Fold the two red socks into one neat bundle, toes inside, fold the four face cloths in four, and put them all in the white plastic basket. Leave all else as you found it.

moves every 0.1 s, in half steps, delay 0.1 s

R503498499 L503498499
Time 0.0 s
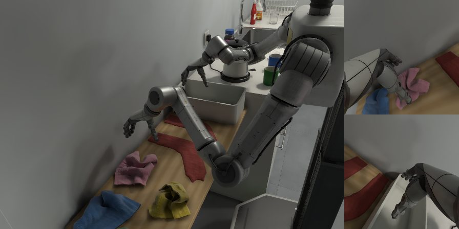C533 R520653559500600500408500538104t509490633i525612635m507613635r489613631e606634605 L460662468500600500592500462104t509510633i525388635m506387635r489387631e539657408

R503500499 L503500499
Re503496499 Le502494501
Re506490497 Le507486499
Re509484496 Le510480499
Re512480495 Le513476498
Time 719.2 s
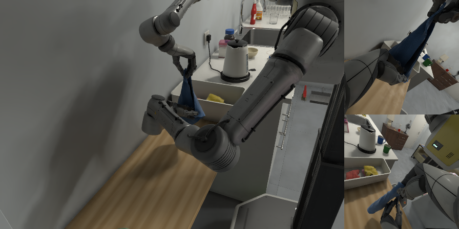C533 R505609498501599513597496522000t518548633i518563636m506557634r489555631e535533542 L514652489591534525528495404000t517458635i525445636m507445636r489449632e522612383

R504498505500522500500t503528485 L501496498t505463482
R504498505500526500500t503529485e501502507 L502498496501496503500t505463482
R504500502499528502500t503529485 L500496496501496503500t505463482e497494494
R504498502499528502500t503529485 L500496496t505463482
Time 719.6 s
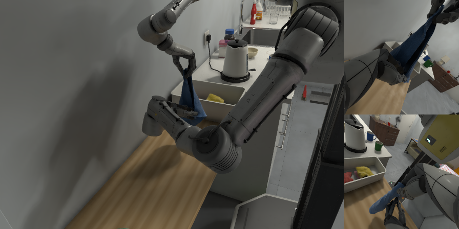C533 R505609499503599513600497503000t518548633i518563636m506557634r489555631e536533546 L513652488590535528531495405000t517458635i525445636m507445636r489449632e523612380

R503498504498526499500t503528485 L500496496500496500500t505463482
R502498505498526499500t503528485 L500496496500496500500t505463482
R503500504500528500500t503529485e503498511 L501496494500496500500t505463482
R505500503499528502500t503529485 L500496496500496500500t505463482
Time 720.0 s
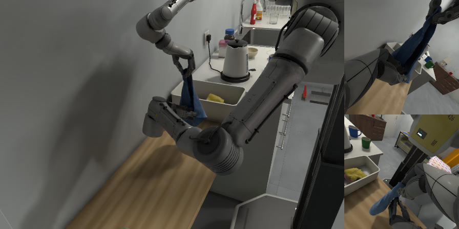C533 R505610499505599511599497484000t518548633i518563636m506557634r489555631e536533549 L512651487589535530533495406000t517458635i525445636m507445636r489449632e524611379

R505498503499528502500t503529485 L501496494502494501500t505463482
R504498505500528500500t503528485 L500496496501494503500t505463482
R503498504500528500500t503528485 L500496496499496502500t505463482
R502498505499528502500t503528485 L498496495500496500500t505463482
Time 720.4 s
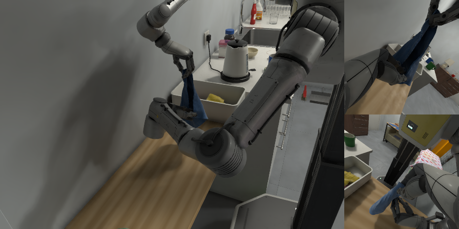C533 R505610500507599511593497464000t518548633i518563636m506557634r489555631e537532554 L512651486587536533537496407000t517458635i525445636m507445636r489449632e525610376

R502500505499530502500t503529485 L498496495500494500500t505463482
R504500505500530500500t503529485 L499496493499494502500t505463482
R505498503500530500500t503528485e505512528 L499496493499496502500t505463482
R504498505500530500500t503528485 L499496493501496503500t505463482
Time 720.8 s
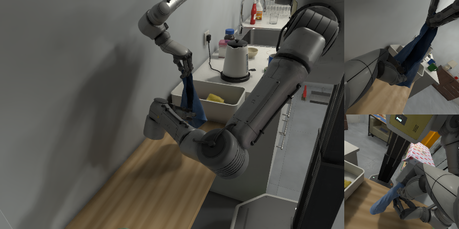C533 R505610500509599509583498445000t518548633i518563636m506557634r489555631e539532561 L511650485586536536540496409000t517458635i525445636m507445636r489449632e526610374

R503500506499530502500t503528485 L498496495501494503500t505463482
R503500506499530502500t503528485 L497496494499494502500t505463482
R503498504500532500500t503528485 L497494494499494502500t505463482
R503498504500532500500t503528485 L496494495498494504500t505463482
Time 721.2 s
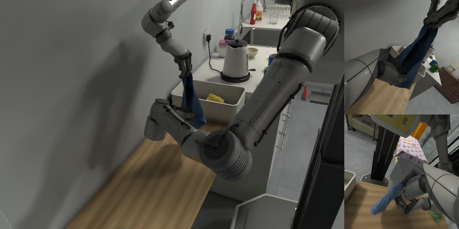C533 R505610501510599507569498428000t518548633i518563636m506557634r489555631e541532567 L510650483584537539544496410000t517458635i525445636m507445636r489449632e527609371

R504500505499532502500t503528485 L496494495500494504500t505463482
R503500506499532502500t503528485e514512537 L495494493500494504500t505463482
R503500506500532500500t503528485 L494494494498492504500t505463482
R504500505500532500500t503528485 L494494494497492505500t505463482
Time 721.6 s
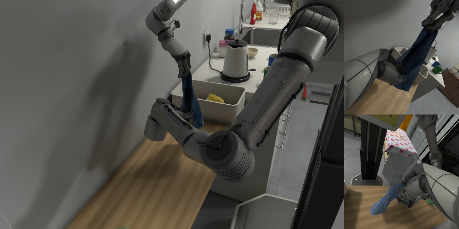C533 R505611501511599505553499415000t518548633i518563636m506557634r489555631e544531573 L508649482581540543547497412000t517458635i525445636m507445636r489449632e528608369

R503498506502532501500t503528485 L494494494497494505500t505463482
R504498505500532500500t503528485 L494494494497494505500t505463482
R503500506499532502500t503528485 L494494494497494505500t505463482
R503502506499532502500t503528485 L492494493497494505500t505463482
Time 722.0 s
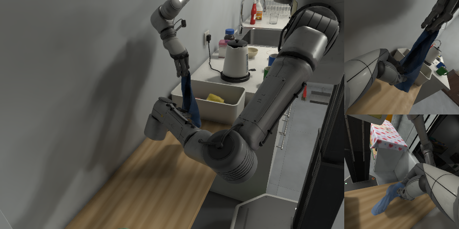C533 R505611502512599504532499405000t518548633i518563636m506557634r489555631e547530578 L506649481578543546552497414000t517458635i525445636m507445636r489449632e528605367

R503500506500532500500t503529485 L491492495497492505500t505463482
R502500508500532500500t503529485e514476512 L491492495497492505500t505463482
R503500506500532500500t503528485 L494494494496494507500t505463482
R503500506499532502500t503528485 L494492494496494507500t505463482
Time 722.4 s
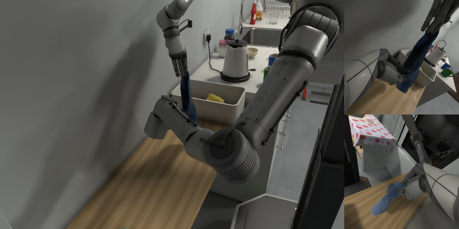C533 R505611503513599500506500400000t518548633i518563636m506557634r489555631e551524583 L503648480573548549557498418000t517457635i525445636m507445636r489449632e529602364

R502502508499532502500t503528485 L494492494496494507500t505463482
R504502509500530500500t503529485 L491490495496494507500t505463482
R503500506500522500500t503529485 L495492497t505463482
Rt503528485 Lt505463482
